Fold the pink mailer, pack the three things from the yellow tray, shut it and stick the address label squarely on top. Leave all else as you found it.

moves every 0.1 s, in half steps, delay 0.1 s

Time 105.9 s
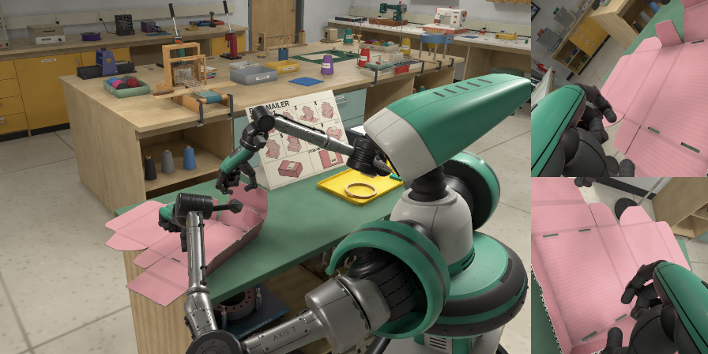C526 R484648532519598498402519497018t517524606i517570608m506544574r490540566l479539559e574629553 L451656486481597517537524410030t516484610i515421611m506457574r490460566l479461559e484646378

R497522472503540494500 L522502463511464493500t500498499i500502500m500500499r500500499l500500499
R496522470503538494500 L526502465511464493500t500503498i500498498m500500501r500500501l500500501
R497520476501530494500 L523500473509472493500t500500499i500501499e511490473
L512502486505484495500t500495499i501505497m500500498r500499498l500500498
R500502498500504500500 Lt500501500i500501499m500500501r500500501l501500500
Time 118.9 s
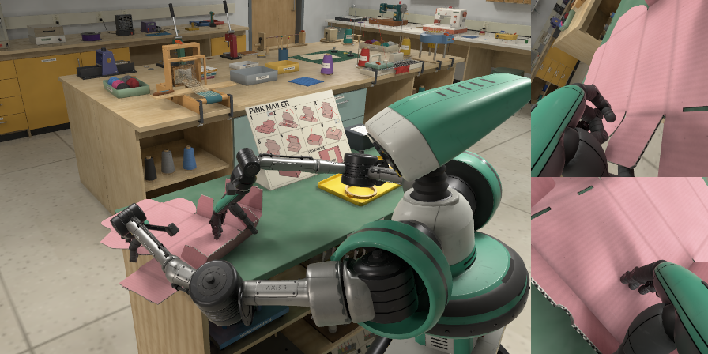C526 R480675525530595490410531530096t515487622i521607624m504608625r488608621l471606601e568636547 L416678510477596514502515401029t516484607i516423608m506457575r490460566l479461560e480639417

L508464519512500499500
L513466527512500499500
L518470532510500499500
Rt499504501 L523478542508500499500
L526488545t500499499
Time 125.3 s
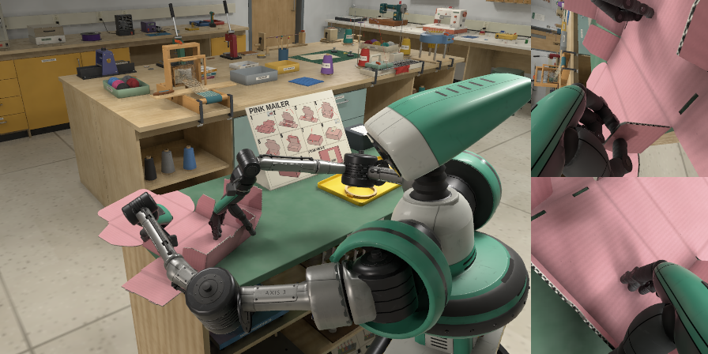C526 R480675525529595491410530530096t515490624i521607624m505604625r488608621l471606601e568636547 L426671513456584532447504415000t518462606i519448607m506455563r490457556l478458550e479641411

Rm498510500 L536492478504504483500t503481488i504517487
Rt501500500m497512500 L538496477504502483500
Rm497515499 L540502477504502485500
Rt501499499m497516499 L540510479504502485500
Rm497519498 L536520482502504484500
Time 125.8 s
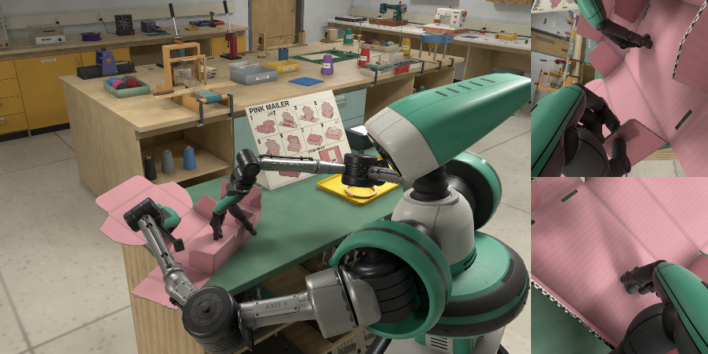C526 R480675525529595491410531530096t515489623i521607624m505600626r488608621l471606601e568636547 L435670506466587536447514416000t515462606i519448609m506455563r490457556l478458550e480644401

Rt500498499m497520497 L530526484500504484500t505482489i504518484
Rm497522497 L523528491498504486500
Rt499498500m497523496 L512526499
Rm497523496 L504524504t507483491
Rm497524495
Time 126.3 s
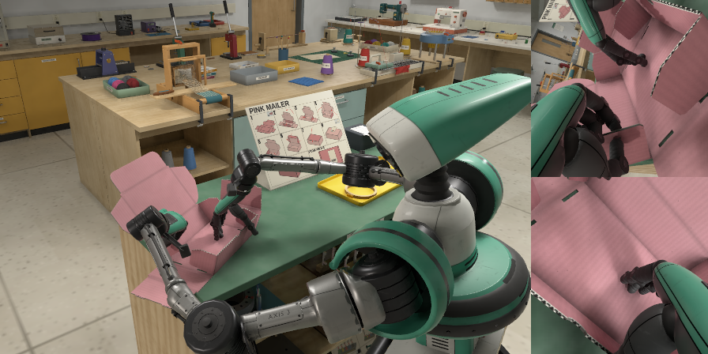C526 R481675524530595491410531530096t515486622i521607624m504602625r488608621l471606601e568636547 L440671503472588538447519417000t514461605i519448609m506455562r490457556l478458550e480646398

R501530508m497524495
Rm497525495
Rm497525494 Lt507483492i505519483
Rm497526494 L500524504496496498500
Rt501502501 L508526501496482500500e500500470
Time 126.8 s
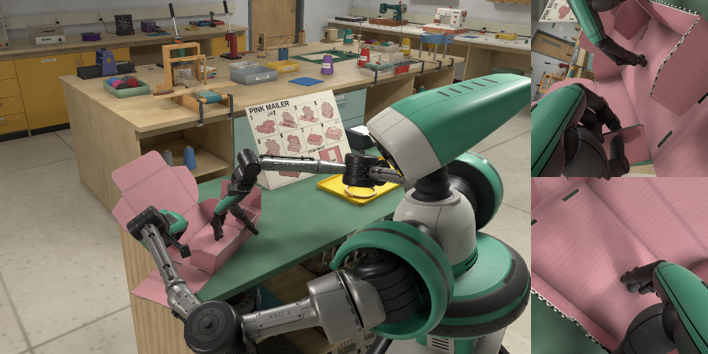C526 R481675524530595491410531530096t515486622i521607624m504603625r488608621l471606601e568636547 L440671503472588538448519417000t515461605i519448609m506455562r490457556l478458550e480646397

Rm497527493 L514530498498472504500e503498455
L518532496499474506500
Rm497528492 L515534494499482506500
L515534494499492506500
Rt500501500m497528492 L515534494499500508500
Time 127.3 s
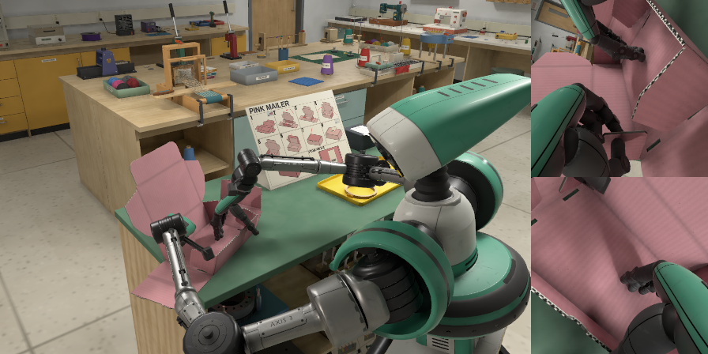C526 R481675524530595490410531530096t515487623i521607624m504604625r488608621l471606601e568636547 L444673501461586532463517409000t516461605i519448609m506455563r490457556l478458550e481645389

Rm497528492 L515532494499506508500
L512528497501508506500
Rt500499500m497529492 L504520500500506502500
Lt505484492i505519482
Rm497530491 L498512504
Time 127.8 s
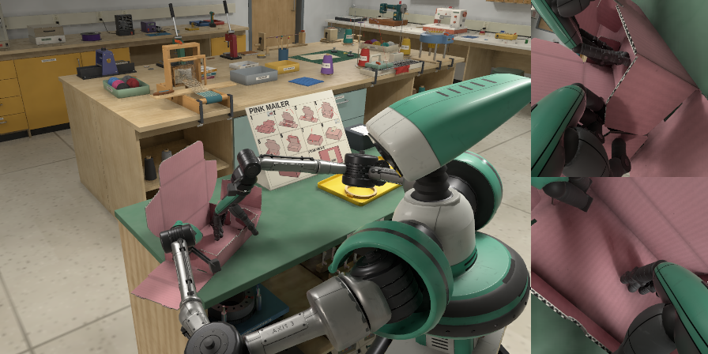C526 R481675524530595490410531530096t515486622i521607624m504603625r488608621l471606601e568636547 L447677500457583534459516410000t516461606i519448609m506455563r490457556l478458550e482646384

hold
R499530508497500490500t500501500m497531491 L498512504498500500500
R499528512494488487500 L498510502499500506500
R502528518494476485500t499501500m497530491 L500510502502500516500
R502528520494470485500 L502508502505498522500
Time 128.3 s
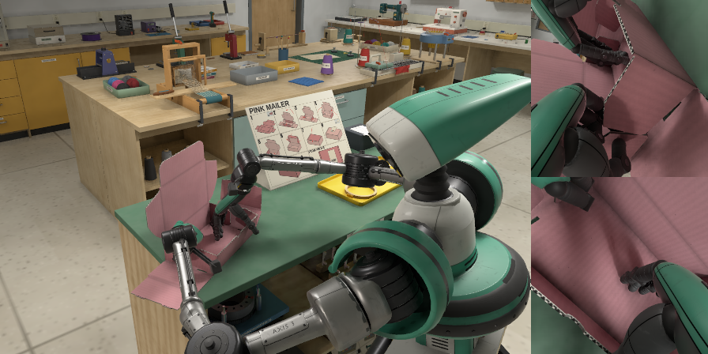C526 R481675525532594491409533525096t516487622i521607624m504604624r488608621l471606601e568636547 L447677500454582534459515410000t516461606i519448609m506455563r490457556l478458550e483646384

R504528520496468484500 L502508500505498522500
R504528520496466484500m497530491 L502506500505498522500
R504528520496466486500 L502504500505498524500
R502530518499466488500 L502502500505498524500
R502530518499468488500 L502502500505498522500
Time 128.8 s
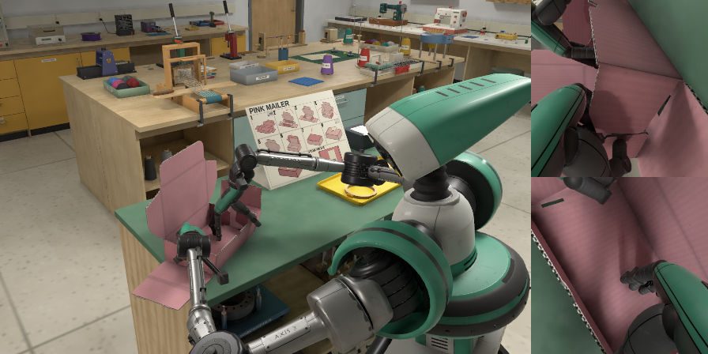C526 R482675529536593501407536498096t515486622i521607624m504606624r488608621l471606601e568635547 L447677499438569537458511410000t517462607i519449608m506455563r490457556l478458550e484647380

R502530514499478488500m496527492 L500502500502498516500
hold
L498504502
Rm496525493
Rt499502501
R501530508501494490500m496524494
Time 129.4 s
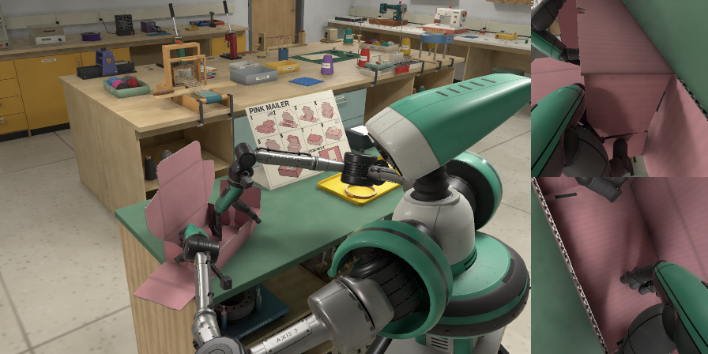C526 R482675530536593506408536486096t515485622i521607624m504608623r488608621l471606601e567635547 L447676499432563537458508410000t517462608i519449608m506455563r490457556l478458550e485649378

R502530514501478488500
R502530516501474488500m497523494 Lt505483490i505518481
R501530512501482488500t498503501m497522495
hold
Rm497521495
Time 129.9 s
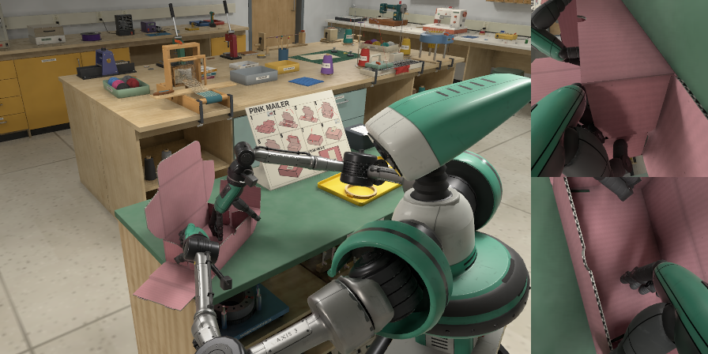C526 R482674532535593511411536473096t516487623i521607624m504608623r488608621l471606601e567635546 L447676499432563537458508410000t517462607i519449608m506455563r490457556l478458550e485649378

hold
Rm497520496
R502532504501506490500t497501500m498519496 L500508500503498510500
R502532502501510490500 L502510498506494519500
R502532502501508488500m498519496 L506512497509494527500
L506512497509494527500
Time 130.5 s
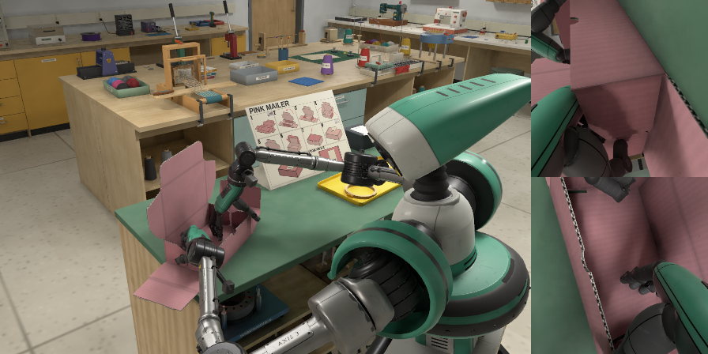C526 R482675532534593509409536477096t514487623i521607624m504608624r488608621l471606601e568636547 L448676499425554538460507409000t517462608i519449608m506455563r490457556l478458550e487652377

Rm497518497 L502510498506496519500
Rt501500500
Rm496517497
hold
Rt501499500
R503528506m496517497
